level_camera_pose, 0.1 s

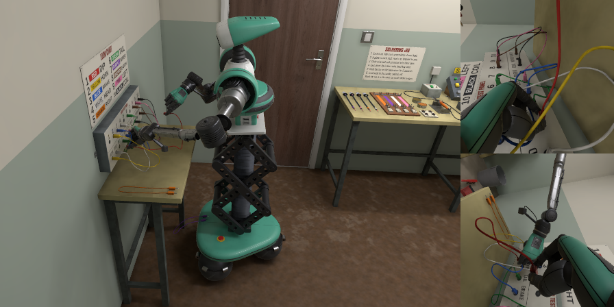R -279 725 1545, -68 72 -14, -1 -21 -98, 0, tips 16 36 123, 16 56 125, 6 45 62, -10 43 56, -22 42 51. L -441 841 1414, -76 65 2, -4 -1 -100, 0, tips 15 -36 124, 16 -58 126, 6 -45 63, -10 -43 56, -22 -42 51. Base. Camera 1768, 2 52 85, 100 -4 0
R430681636432572486499479402000t500500500i500500500m500500500r500500500l500500500 L390710603424565502496499400000t500500500i500500500m500500500r500500500l500500500 B500500500

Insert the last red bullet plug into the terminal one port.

Rt504525488i504475488m500499501 L386710603424565504494500400000t501485495i503516494r499500500l501500500
